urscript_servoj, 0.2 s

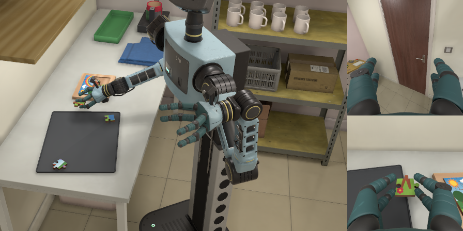R joints -40 18 15 108 146 24 -21, 363 -486 81, 74 -47 -48, -53 -85 0, 34, tips 19 -25 131, 19 25 131, -19 28 132, -19 -28 132. L joints 3 44 73 132 -97 85 -100, 361 470 627, 99 -8 -7, -9 -99 -12, 112, tips 19 66 131, 19 -66 131, -19 -66 131, -19 66 131. Torso joints 833. Base. Camera 802 1316 1381, -37 -71 -60, -90 43 4
servoj([-0.7044, 0.3210, 0.2681, 1.8826, 2.5457, 0.4214, -0.3692]) # right
rq_move(177) # right
set_thumb([0.019, -0.025, 0.131]) # right
set_index([0.019, 0.025, 0.131]) # right
set_middle([-0.019, 0.028, 0.132]) # right
set_ring([-0.019, -0.028, 0.132]) # right
servoj([0.0590, 0.7752, 1.2818, 2.3041, -1.6909, 1.4904, -1.7457]) # left
rq_move(0) # left
set_thumb([0.019, 0.066, 0.131]) # left
set_index([0.019, -0.066, 0.131]) # left
set_middle([-0.019, -0.066, 0.131]) # left
set_ring([-0.019, 0.066, 0.131]) # left
set_torso([0.833])
set_base([0.000, 0.000, 0.0000])

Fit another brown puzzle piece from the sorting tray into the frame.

servoj([-0.8475, 0.3521, 0.4148, 1.8361, 2.5708, 0.2374, -0.2944]) # right
rq_move(176) # right
set_index([0.019, 0.026, 0.131]) # right
set_middle([-0.019, 0.018, 0.129]) # right
set_ring([-0.019, -0.017, 0.129]) # right
servoj([0.0587, 0.7757, 1.2819, 2.3045, -1.6915, 1.4908, -1.7448]) # left
